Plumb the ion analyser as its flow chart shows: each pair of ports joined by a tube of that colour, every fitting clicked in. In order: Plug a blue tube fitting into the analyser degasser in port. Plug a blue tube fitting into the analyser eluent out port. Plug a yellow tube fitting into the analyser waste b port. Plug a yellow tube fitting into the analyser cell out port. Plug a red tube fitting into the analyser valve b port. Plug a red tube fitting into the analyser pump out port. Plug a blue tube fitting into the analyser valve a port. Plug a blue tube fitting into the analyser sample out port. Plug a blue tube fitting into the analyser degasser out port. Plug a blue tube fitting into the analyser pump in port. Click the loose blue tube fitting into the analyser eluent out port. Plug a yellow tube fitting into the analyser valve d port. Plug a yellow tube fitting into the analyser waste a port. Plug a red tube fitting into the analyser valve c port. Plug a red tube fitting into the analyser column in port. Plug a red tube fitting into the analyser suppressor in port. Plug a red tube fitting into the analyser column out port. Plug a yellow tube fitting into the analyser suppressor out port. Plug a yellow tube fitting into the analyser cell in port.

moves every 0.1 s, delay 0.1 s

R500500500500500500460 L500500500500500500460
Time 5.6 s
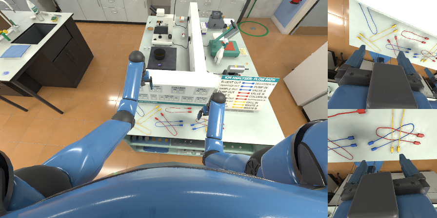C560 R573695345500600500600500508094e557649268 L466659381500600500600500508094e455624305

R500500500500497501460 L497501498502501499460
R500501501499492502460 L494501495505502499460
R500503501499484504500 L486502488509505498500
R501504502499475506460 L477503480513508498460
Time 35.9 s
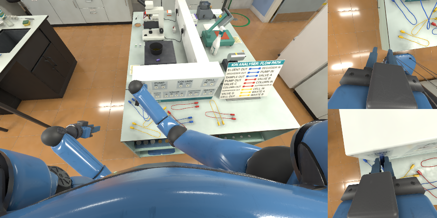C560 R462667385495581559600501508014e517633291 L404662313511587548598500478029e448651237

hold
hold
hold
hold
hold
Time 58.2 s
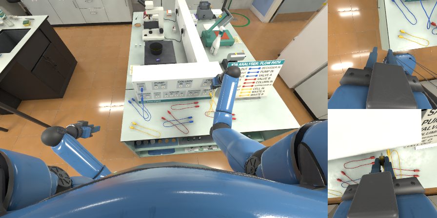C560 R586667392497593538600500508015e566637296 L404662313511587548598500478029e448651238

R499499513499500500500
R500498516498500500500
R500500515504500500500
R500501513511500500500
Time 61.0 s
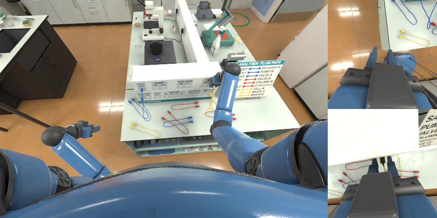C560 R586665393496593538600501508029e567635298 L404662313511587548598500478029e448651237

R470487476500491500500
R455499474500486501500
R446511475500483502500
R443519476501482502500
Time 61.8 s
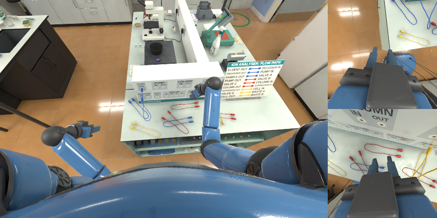C560 R546671373478591535587502550029e555646279 L404662313511587548598500478029e448651238

R446525478502482502500
R446527478503483502500
R446528478503483503500
R448530478503483503500
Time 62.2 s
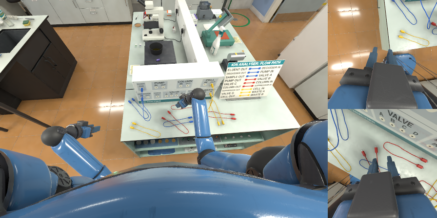C560 R522683363467589531570502571029e551649269 L404662313511587548598500478029e448651238

R451532480503485503500
R459534483503487503500
R468533487502490503500
R480525492501494502500
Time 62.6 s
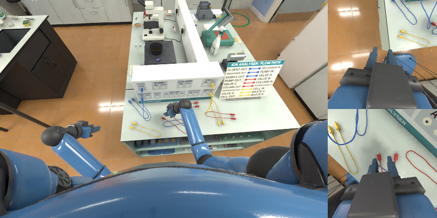C560 R503698355457587526553501585029e549650263 L404662313511587548598500478029e448651238

R491516496501497501500
R497508499
hold
R500499500
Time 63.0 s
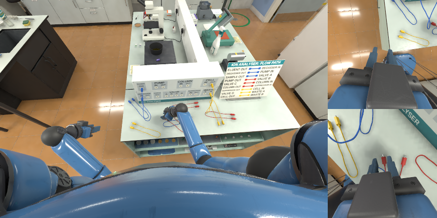C560 R498704353455586525549501587029e549650262 L404662313511587548598500478029e448651238

hold
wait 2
R501512501
R502523501501501499500
R502523500
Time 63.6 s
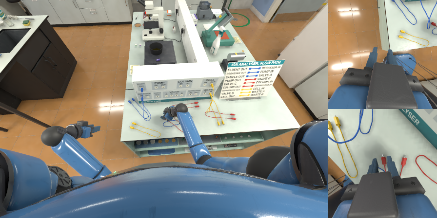C560 R499707353455586525550501587029e549650262 L404662313511587548598500478029e448651238

R501517500
R500510500
R500505500
hold
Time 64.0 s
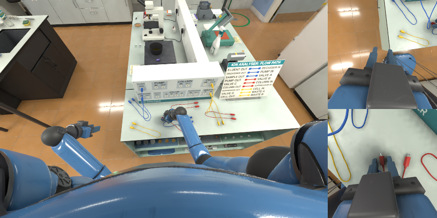C560 R499714353456586526550500586029e548650263 L404662313511587548598500478029e448651238

hold
R500500500500500500472
hold
hold
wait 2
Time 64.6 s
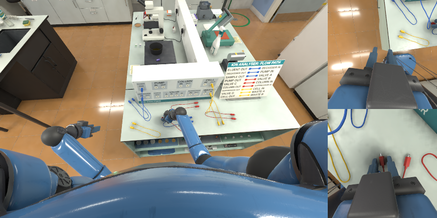C560 R499714353456586526550500586023e548650263 L404662313511587548598500478029e448651238

hold
R500497499
R500484499
R500473500
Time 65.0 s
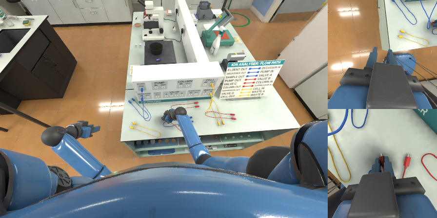C560 R499711353456586526550500587015e549650262 L404662313511587548598500478029e448651238

R500480500
R500493500
R500499500
hold
hold
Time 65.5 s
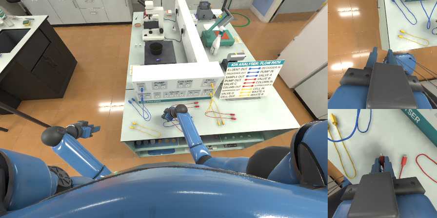C560 R499706353456586526550500587015e549650262 L404662313511587548598500478029e448651238

hold
R503491499500501503500
R508481497500503507500
R515467494500504513500
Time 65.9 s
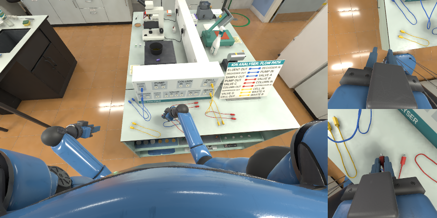C560 R501702353452583527552502585015e550651259 L404662313511587548598500478029e448651238

R521455492500505518500
R525447490501504520500
R526444490502503520500
R526442491503501520500
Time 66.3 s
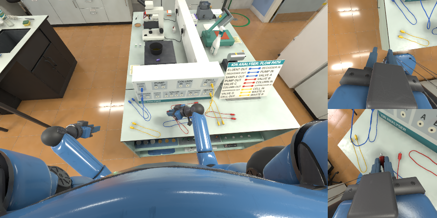C560 R509683349435569531555515582015e552651253 L404662313511587548598500478029e448651238

R525442491504500519500
R526442490507498518500
R527443490509497517500
R528442489511496515500
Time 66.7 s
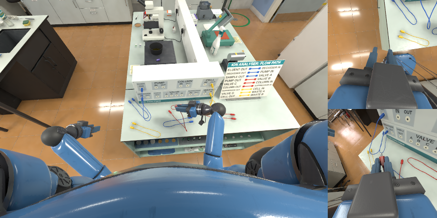C560 R521658345418546536549522584015e553651248 L404662313511587548598500478029e448651238

R528442489513495514500
R527442489515495512500
R526442488516495510500
R524442487516496508500
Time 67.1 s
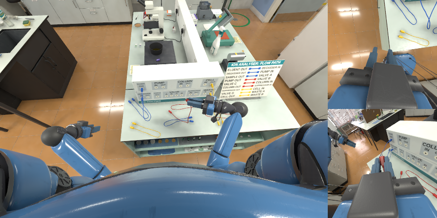C560 R533632340410522537540513591015e554651252 L404662313511587548598500478029e448651238

R522446486514496507500
R514458490509497504500
R507470495505498502500
R503474498
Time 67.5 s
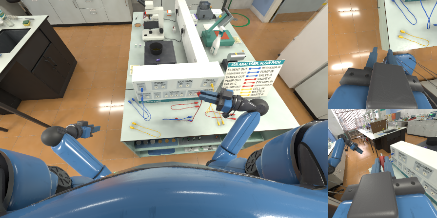C560 R541612335407509535535500594015e558651258 L404662313511587548598500478029e448651238

R502476499501500501500
R501476500
R500474500
R499464500500500500500
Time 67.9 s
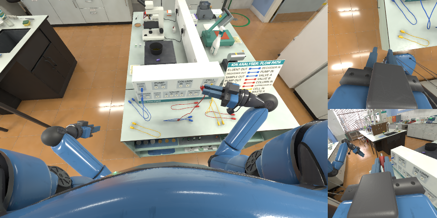C560 R542601334407508535535499594015e562650263 L404662313511587548598500478029e448651238

R499454502
R498451503499500500500
R497455502
R498467501499500500500
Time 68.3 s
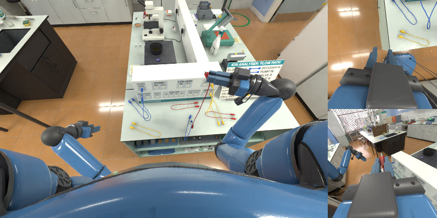C560 R541582335407509535535499594015e571645277 L404662313511587548598500478029e448651238

R499480501
R499490500
hold
hold
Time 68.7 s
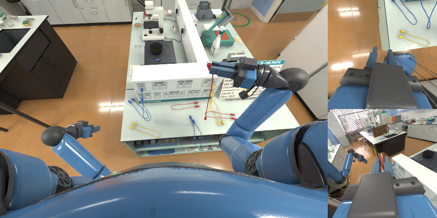C560 R541574335407509535535500594015e576640285 L404662313511587548598500478029e448651238

hold
hold
hold
hold
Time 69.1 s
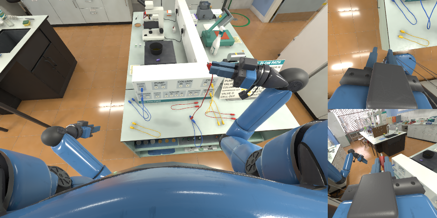C560 R541574335407509535535500594015e576640285 L404662313511587548598500478029e448651238

hold
hold
hold
hold
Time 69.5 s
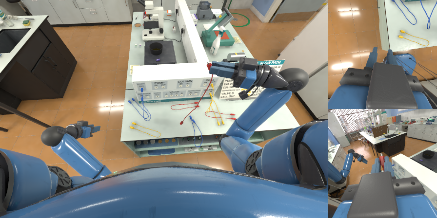C560 R541574335407509535535500594015e576640285 L404662313511587548598500478029e448651238

hold
hold
hold
hold
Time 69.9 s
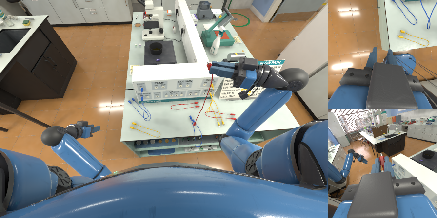C560 R541574335407509535535500594015e576640285 L404662313511587548598500478029e448651238

hold
hold
hold
hold
